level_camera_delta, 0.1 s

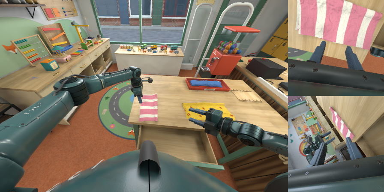R 250 419 293, -61 40 69, 16 91 -39, 50. L -21 483 474, 16 99 -1, -5 0 -100, 51. Base. Head 2 44. Camera 1367, 0 69 72, 100 0 0

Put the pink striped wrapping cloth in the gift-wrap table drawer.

R511517526485513504500 L500500500 B500500500 E500500
